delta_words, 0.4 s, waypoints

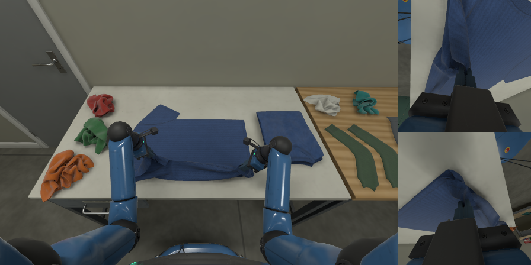R 205 733 372, -39 92 10, -43 -9 -90, 4. L -219 679 410, 21 96 21, -32 -13 94, 5. Base. Head 0 52. Camera 1624, 0 79 62, 100 0 0

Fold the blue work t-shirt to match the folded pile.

R down 11 away 15 tipnear 7 cw 12 tipleft 3 close 4 L left 1 down 26 away 34 tipnear 7 ccw 10 tipright 6 open 2 B500500500
